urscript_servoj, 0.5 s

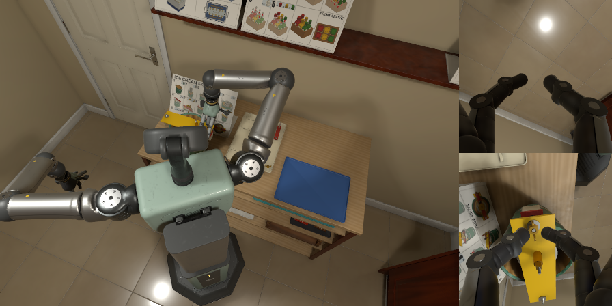R joints 129 41 -120 117 -73 28 22, 459 -210 297, -6 5 -100, -76 64 8, 13, tips 0 -16 145, 23 103 129, 0 15 147, -23 103 129. L joints 98 79 -124 93 -63 -1 95, 418 541 55, 1 1 -100, -99 15 -1, 19, tips 0 19 145, 23 -102 129, 0 -17 147, -23 -103 129. Torso joints 840. Base. Camera -339 -12 1327, 49 -19 -85, -31 -95 3
servoj([2.2472, 0.7234, -2.0978, 2.0380, -1.2752, 0.4886, 0.3785]) # right
rq_move(229) # right
set_thumb([0.000, -0.016, 0.145]) # right
set_index([0.023, 0.103, 0.129]) # right
set_middle([0.000, 0.015, 0.147]) # right
set_ring([-0.023, 0.103, 0.129]) # right
servoj([1.7017, 1.3797, -2.1622, 1.6282, -1.0993, -0.0125, 1.6581]) # left
rq_move(217) # left
set_thumb([0.000, 0.019, 0.145]) # left
set_index([0.023, -0.102, 0.129]) # left
set_middle([0.000, -0.017, 0.147]) # left
set_ring([-0.023, -0.103, 0.129]) # left
set_torso([0.840])
set_base([0.000, 0.000, 0.0000])

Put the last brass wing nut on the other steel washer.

servoj([2.2464, 0.7267, -2.1008, 2.0356, -1.2749, 0.4878, 0.3725]) # right
rq_move(228) # right
set_ring([-0.023, 0.102, 0.130]) # right
servoj([1.7024, 1.3762, -2.1614, 1.6298, -1.1024, -0.0138, 1.6630]) # left
rq_move(216) # left
set_index([0.023, -0.102, 0.130]) # left
set_middle([0.000, -0.018, 0.147]) # left
set_ring([-0.023, -0.103, 0.128]) # left
set_base([0.034, 0.107, -0.1894])
